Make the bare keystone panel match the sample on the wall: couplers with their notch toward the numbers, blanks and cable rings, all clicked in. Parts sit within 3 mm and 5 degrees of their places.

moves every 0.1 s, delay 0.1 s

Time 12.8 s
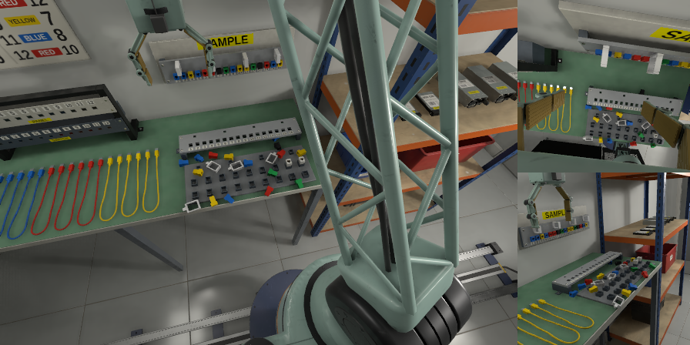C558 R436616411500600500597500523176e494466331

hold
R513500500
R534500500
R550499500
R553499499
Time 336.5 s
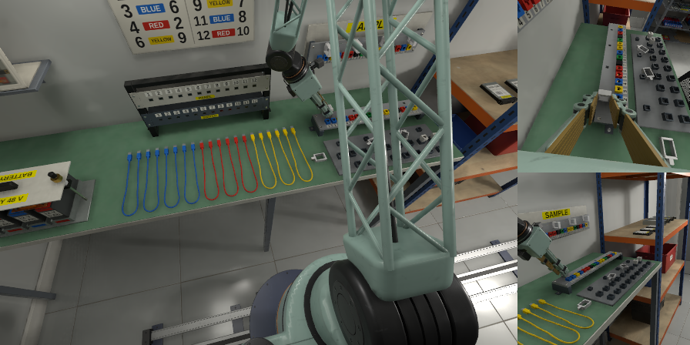C558 R566663433561578515522501403031e525490374

R501501500500500503510
R500500500499500502509
hold
R501500500
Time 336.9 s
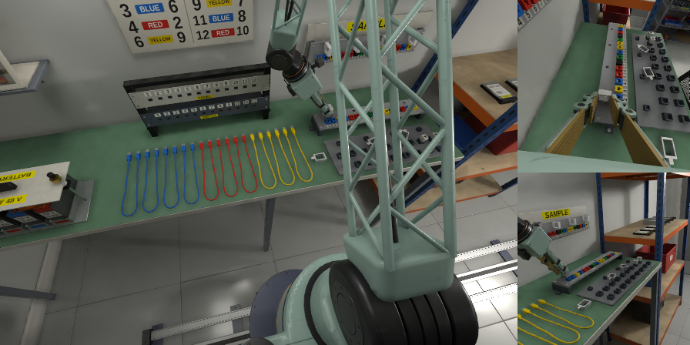C558 R566663432560579514523500403031e525489373

hold
hold
R499498500
R495490498
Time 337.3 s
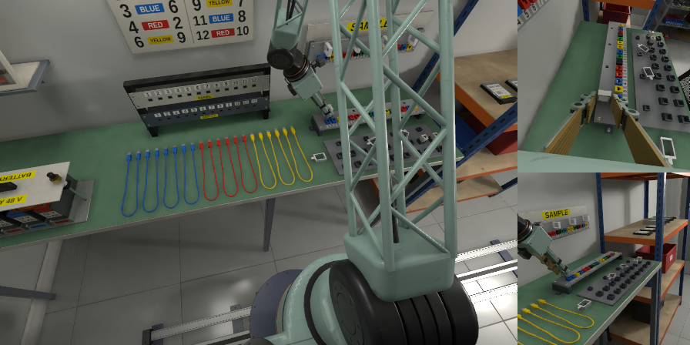C558 R566663432559579514523500403040e526489373

R490479497500500501500
R487468495499499505500
R490464493497499509497
R508470491495498513500
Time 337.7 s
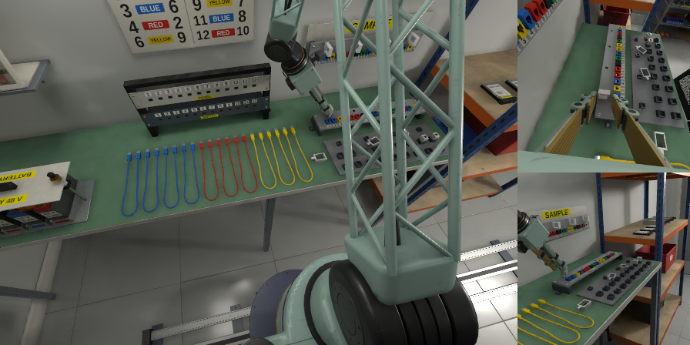C558 R563655431557581514523501403040e526482366

R526481490493498516500
R536493490493498517500
R535500492494498517500
R532504493495499516500
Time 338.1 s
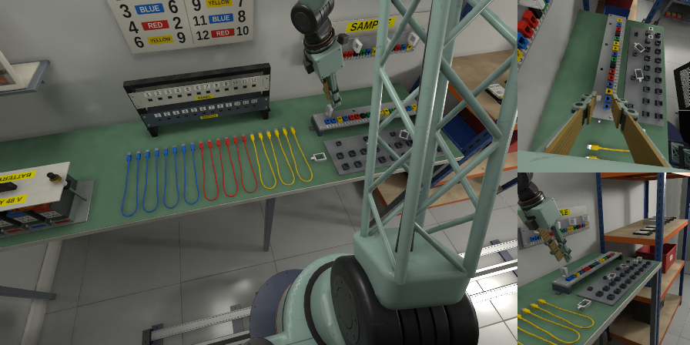C558 R570646427539592509527498404037e542470355

R531504494495499515500
R529504494495498514500
R528505494495497514500
R528505493494497514500
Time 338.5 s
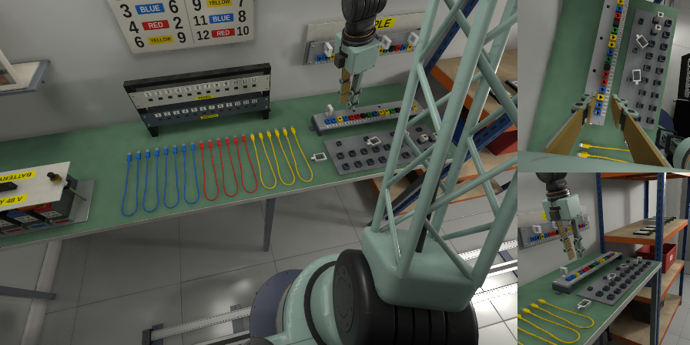C558 R584648424517598502530497405037e561469353

R530505494494498516500
R532506493494498517500
R534506492494497518500
R533505493494497518500
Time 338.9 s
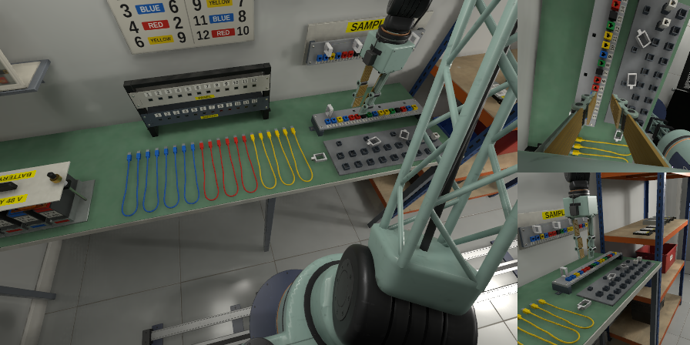C558 R597650421495600493534495406037e579474356

R534506493494497518500
R535506492493497518500
R537506491493497518500
R538508491493498518500
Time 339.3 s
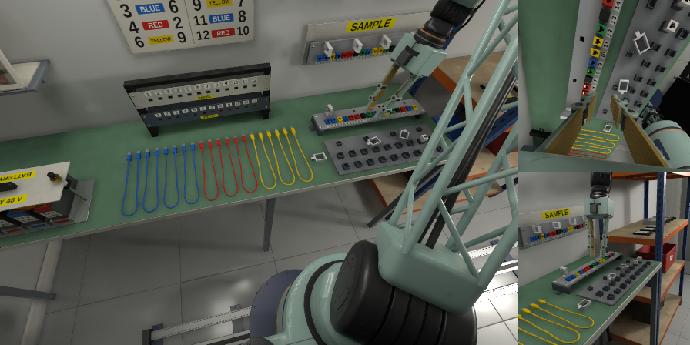C558 R612652419469594483540497408037e602486360

R538513487493498518500
R534519485493497517500
R517526482494497515500
R498531482495498512500
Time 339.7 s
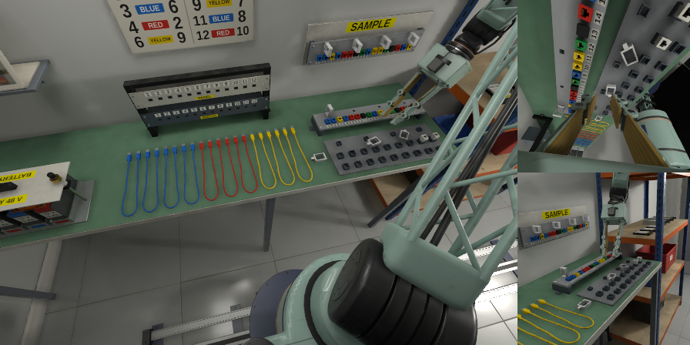C558 R627656414447580473544499410037e624507366

R487528485496499508500
R486520490498499504500
R491510495499499501500
hold
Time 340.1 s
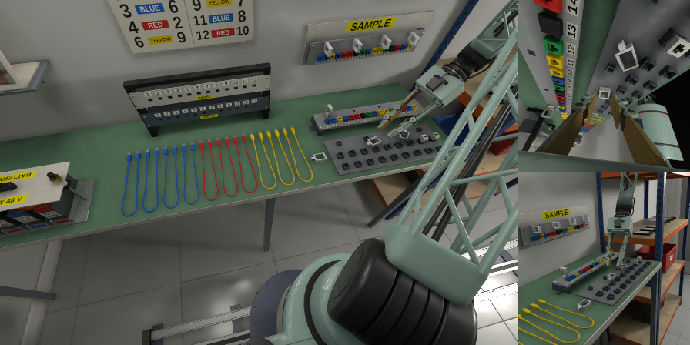C558 R625667408437571468545500411037e632520370

hold
hold
hold
hold
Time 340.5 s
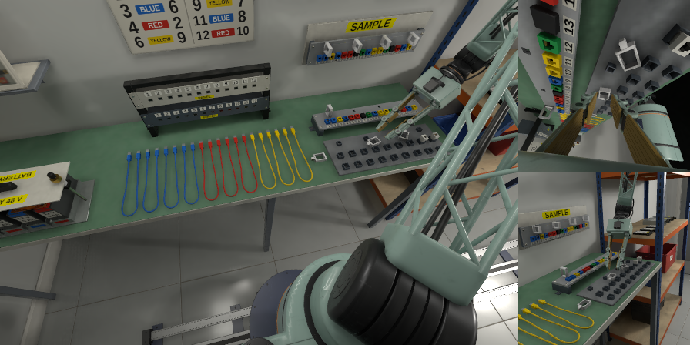C558 R624668408437571468546500411037e632520371

R497503498
R494507496
R491510495
R491510495
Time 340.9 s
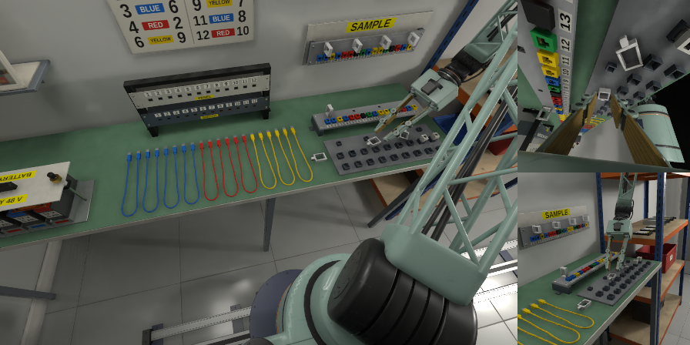C558 R622670406437571468546500411037e631520371

R492509496
R494507497
R496505498
R498502499
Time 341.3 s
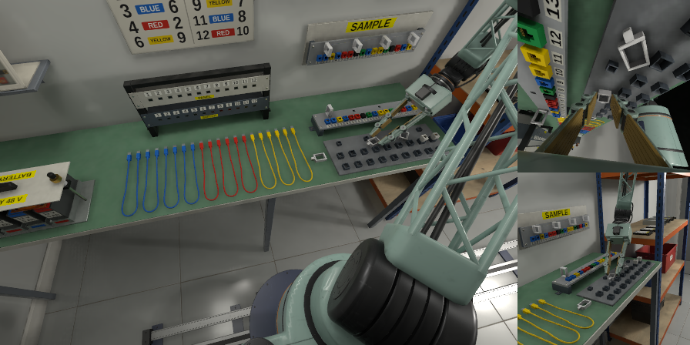C558 R619674405437571468546500411037e631521372

hold
R500500500
R500500500500500500486
hold
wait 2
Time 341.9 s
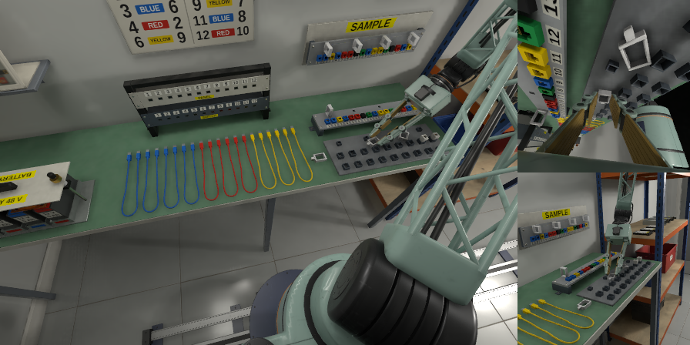C558 R619674405437571468546500411032e631521372

hold
hold
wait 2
R500490500501500499500
R499479501501500497500
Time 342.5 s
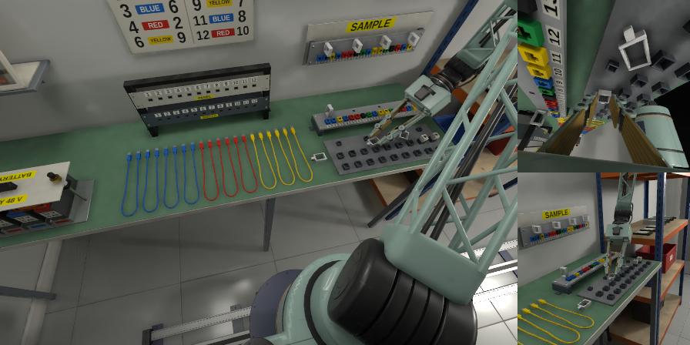C558 R619674405437571468546500411031e631521372

R497473504503501491500
R494475509505501486500
R492479512506501483500
R491484514506502482500
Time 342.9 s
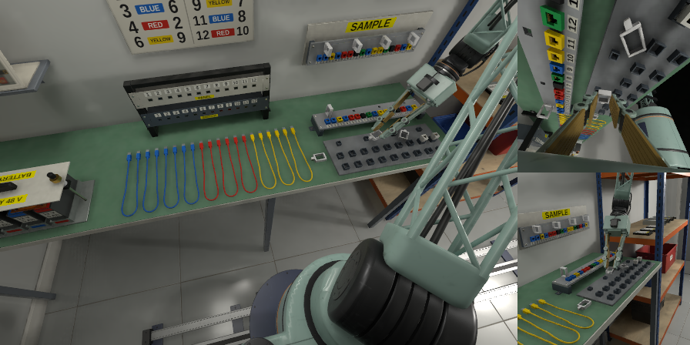C558 R617664407445579472544499410031e623507367

R490488514506502482500
R490490514506502482500
R490492514506502482500
R491493514506502482500
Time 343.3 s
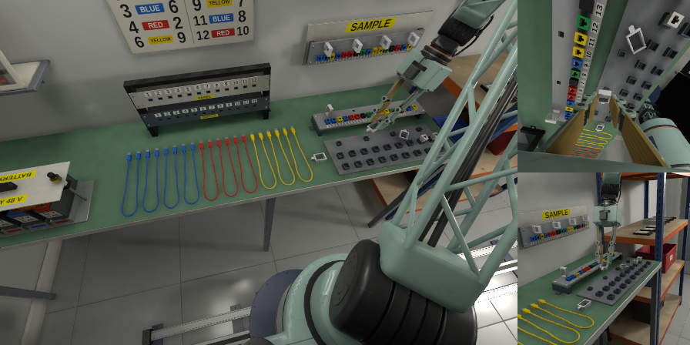C558 R613659412467592481541496409031e606490362

R491494514506502482500
R491495514507502482500
R491495514507502482500
R491494514506502482500
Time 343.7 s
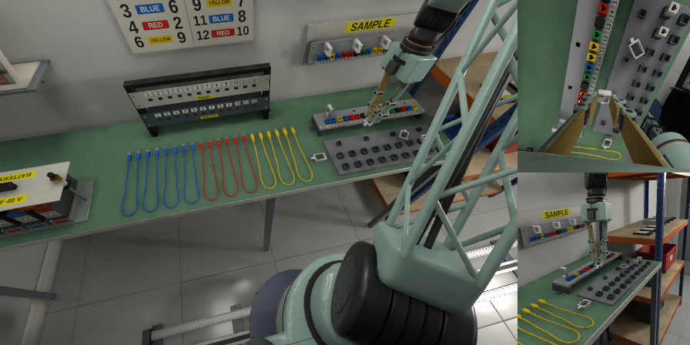C558 R609657418491599491536495407031e590480358

R491495513506502482500
R492496512505502483500
R492496512505502484500
R493496512505502485500
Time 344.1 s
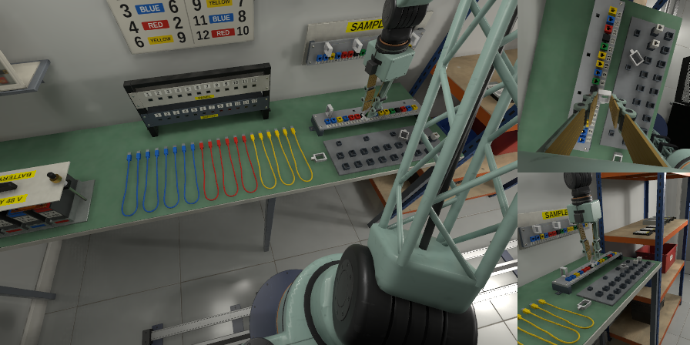C558 R606654424516599500532495405031e575475358

R492496511505502485500
R493496512505502485500
R492497513505502485500
R491498514505502483500
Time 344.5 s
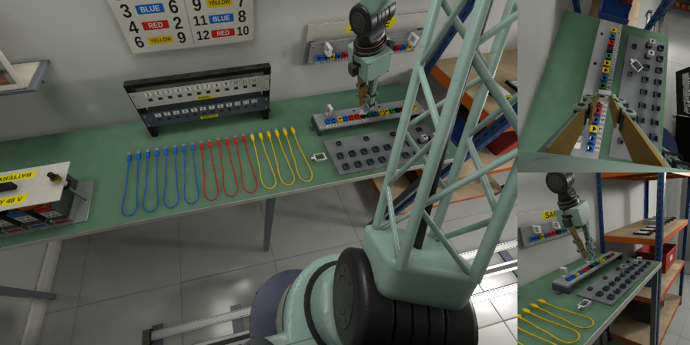C558 R602653429536593507528496404031e563475360

R490499516506502481500
R489504519506502480500
R490509518506502482500
R494516513505502485500
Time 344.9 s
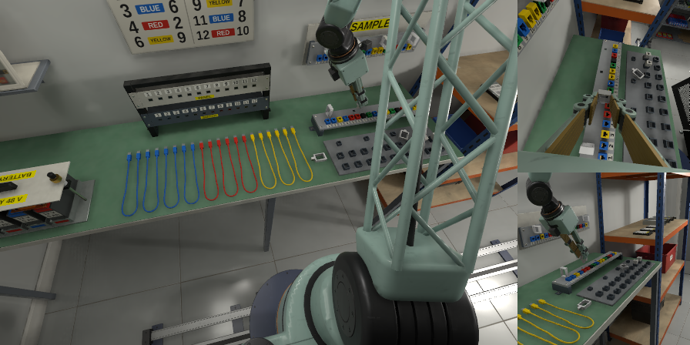C558 R597653436557581513524498403031e549481368

R498517506504501489500
R500511502
hold
hold
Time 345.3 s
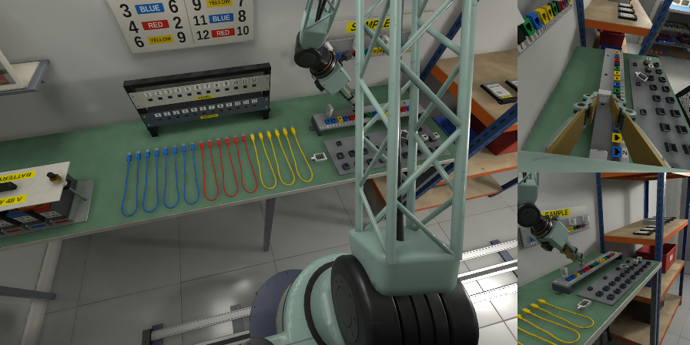C558 R595658439569570516522500403031e540491377

hold
R501502499
R501505499
R501506500
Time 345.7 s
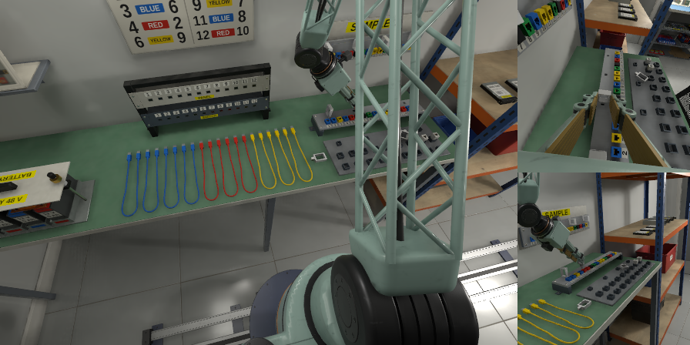C558 R595659439569571516523500403031e541491377

R501506500
R500507500500500501500
R500509500
R501508500
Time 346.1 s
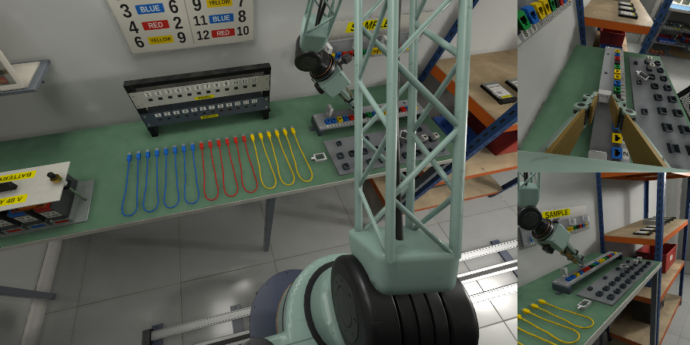C558 R595661439569571516523500403031e541493379

hold
hold
R500500500
R500501500
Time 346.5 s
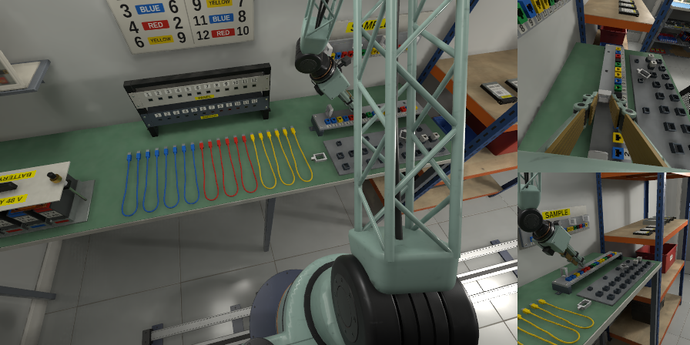C558 R596663439568571516523500403031e541494379

R501504500
R503508500
R504512501
R505515501
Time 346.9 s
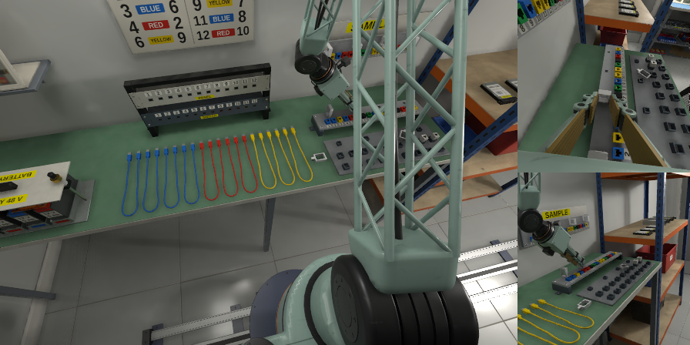C558 R596663439569571516523501403031e541495380

R505515501
R505513501
R503507500
R501501500499500502510
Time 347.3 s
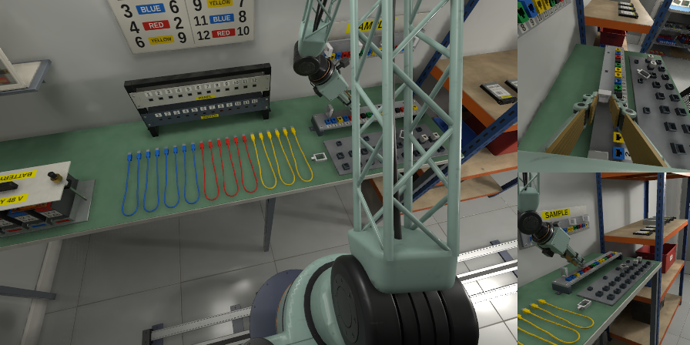C558 R596664440570570516522500403031e540496381

R501500500499500502509
hold
R501499500
R499497500
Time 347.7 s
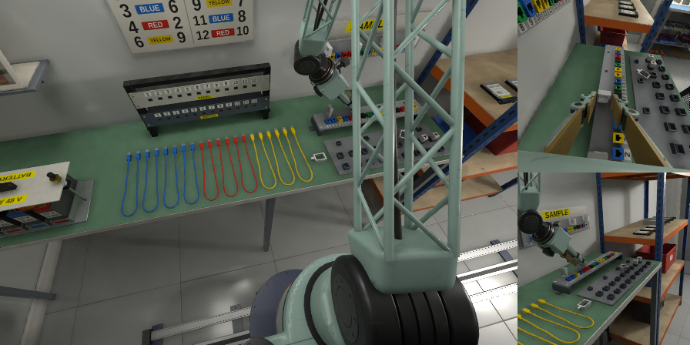C558 R596664439569571516523500403040e540495380

R494490498
R488483496500500502500
R483479488498500508500
R482482482496500515500
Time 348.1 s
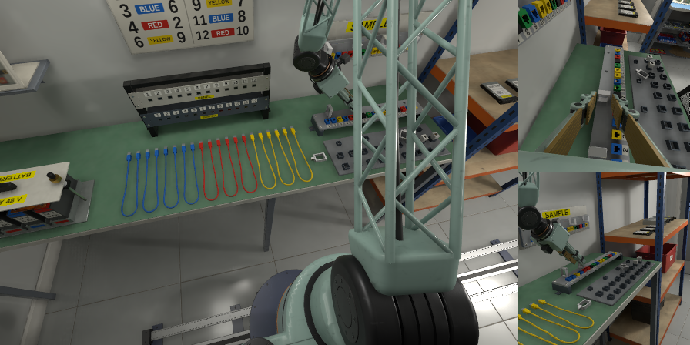C558 R593660438568572516523500403040e539491377

R485489476496500519500
R488497475495500520500
R492502475495501520500
R493504476495501520500
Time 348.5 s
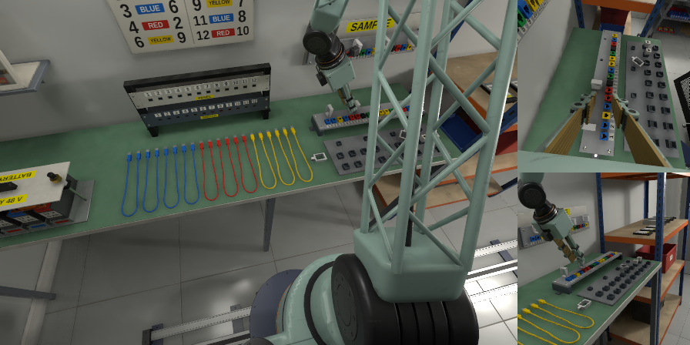C558 R586654429550586512523501403040e546477364

R495504479495500519500
R496504481496500518500
R496505483496501517500
R497505483496501516500
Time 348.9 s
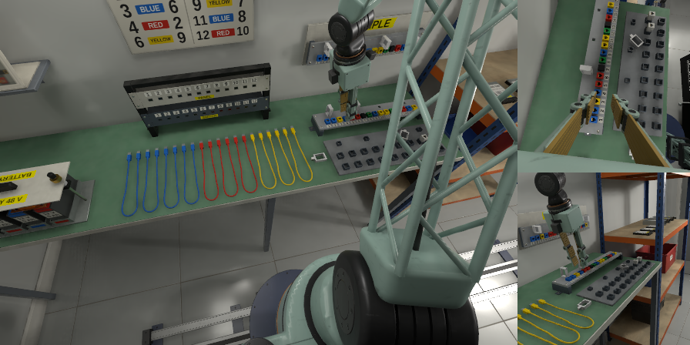C558 R584656420527596507523501403040e557471356

R497505485496500515500
R497504484496500515500
R496503484496500516500
R496504483496500518500
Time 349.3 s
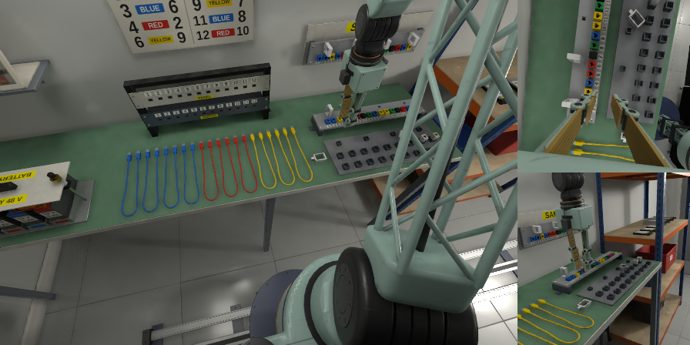C558 R582657413507600502523500403040e567470354

R496505481496500520500
R495505479495501520500
R495505479495501520500
R494506478495500521500
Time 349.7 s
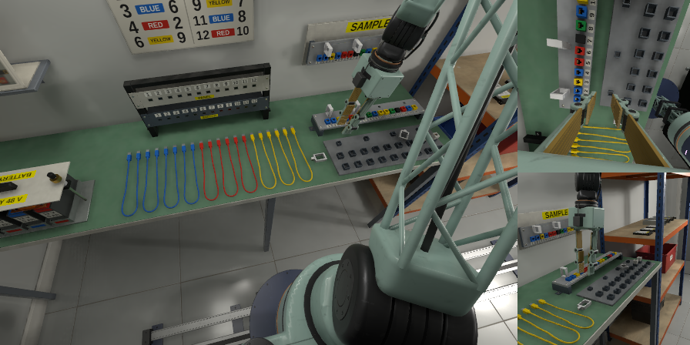C558 R580659405482598496522500403040e579473354

R494506478496500521500
R492507477496500521500
R491509476495500520500
R488513478495500520500
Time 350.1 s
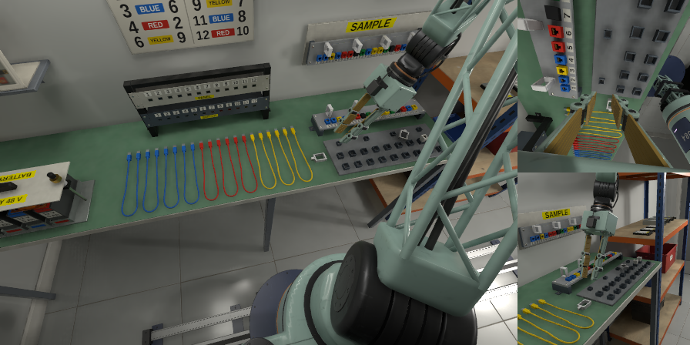C558 R578661396455589490522501403040e595480357

R484516479496500520500
R483517484497500515500
R484516490497500510500
R489510495498500505500
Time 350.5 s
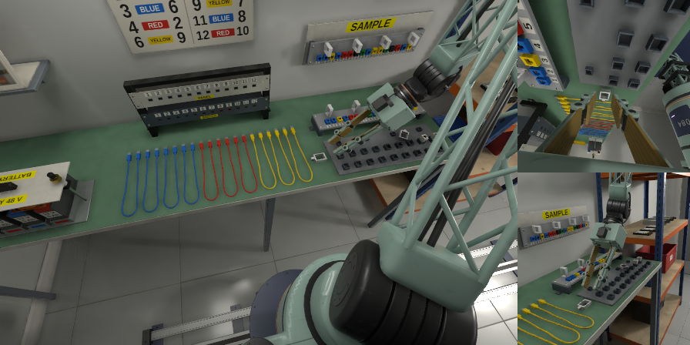C558 R571667387434574486522501402040e608493364

R497505499
hold
hold
hold
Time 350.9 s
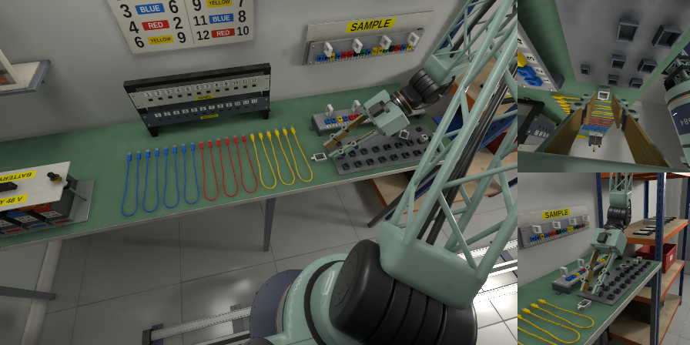C558 R569670386431571485522500402040e610498367

hold
R496503499
R493507498
R490510499
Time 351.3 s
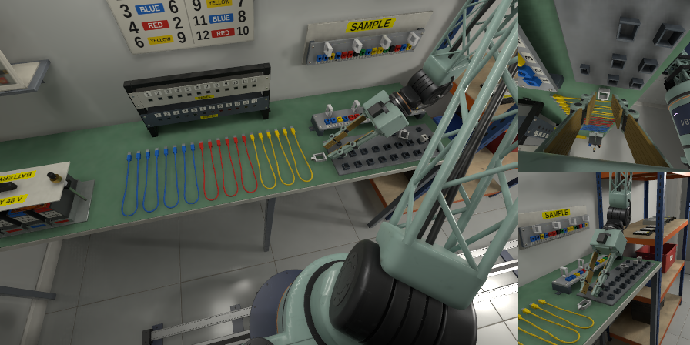C558 R568671386431571484522500402040e610498368

R490511498
R491509498
R494507498
R496504499
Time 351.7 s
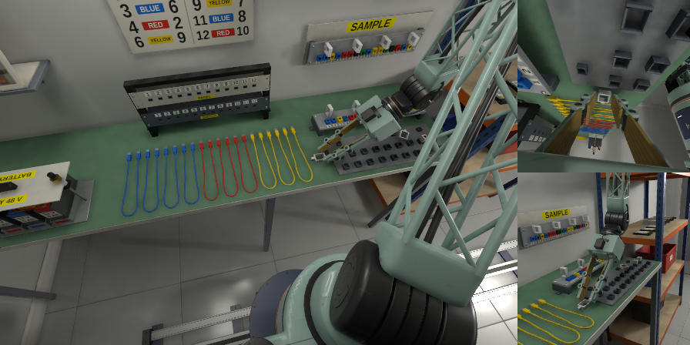C558 R564675385431571484522500402040e608501371

R498502499
R499501500
R500501500500500500483
hold
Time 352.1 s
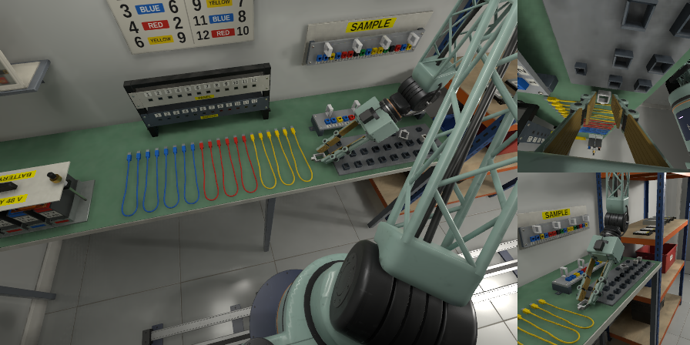C558 R563676385431571484522500402040e608502372

hold
hold
hold
hold
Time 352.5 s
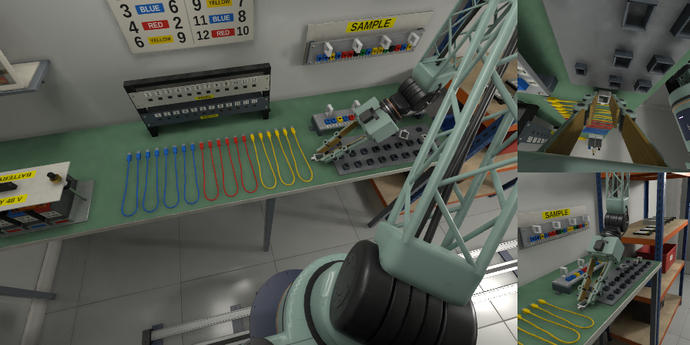C558 R563676385431571484522500402031e608502372

hold
hold
R500489501500499499500
R502479502500498496500
R509473508500495491500
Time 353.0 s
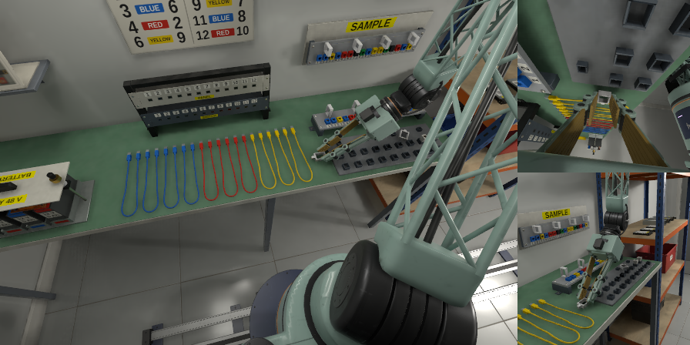C558 R563673385432571484523500403031e607501371

R515475515499493487500
R520480519497491485500
R522486521496492483500
R522492522497493482500
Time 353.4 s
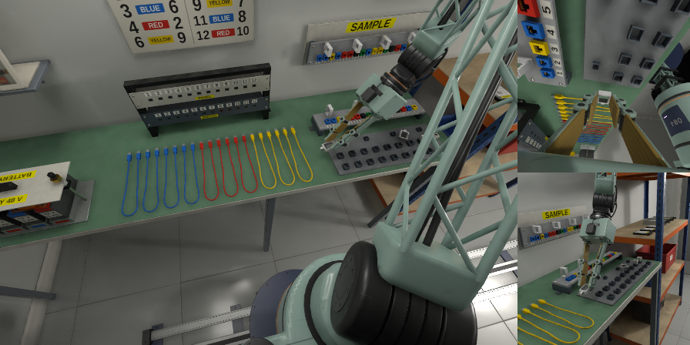C558 R570664391448582477532493405031e596488365

R521494521497494482500
R520496520498495481500
R520495519498495480500
R519495519499495480500
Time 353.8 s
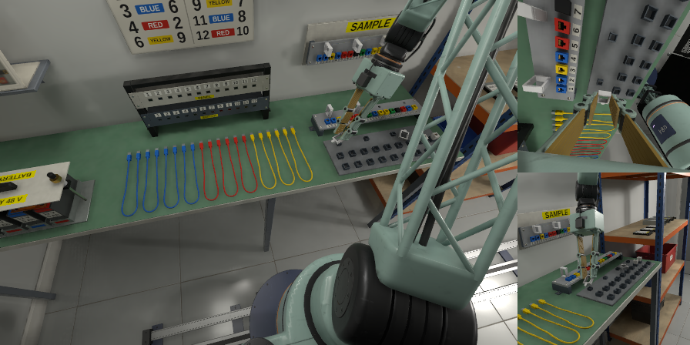C558 R579661400472591470536481409031e585484365

R519496519500496480500
R519496519501496480500
R519495518501497480500
R519495518502497480500
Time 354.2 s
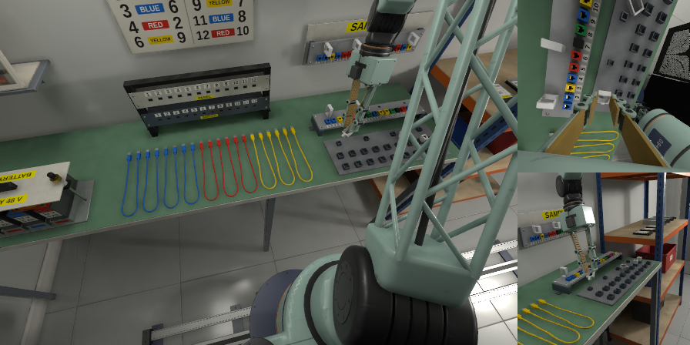C558 R587659408499595469534471410031e574483366

R519496519503497480500
R519496519505497480500
R520495519506497480500
R520494519507498480500
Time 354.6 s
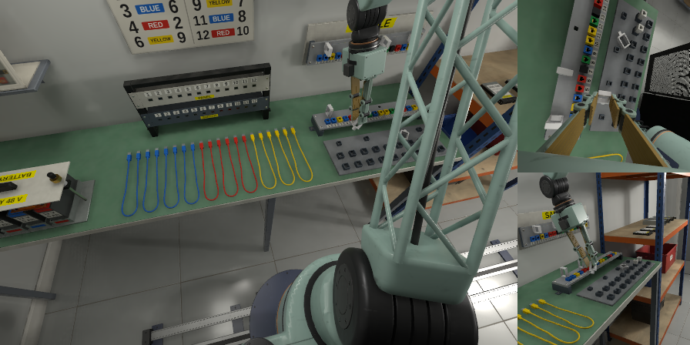C558 R595656416525593474528467410031e566483368

R521495520508498481500
R522495522510497482500
R523494523511497483500
R524493525512497484500
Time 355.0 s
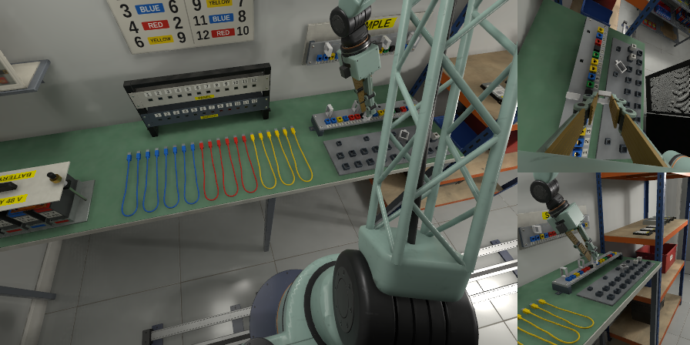C558 R605654425548587486523473407031e559483369

R526493526514498485500
R528493528516498487500
R529495530516498489500
R528502529514498492500
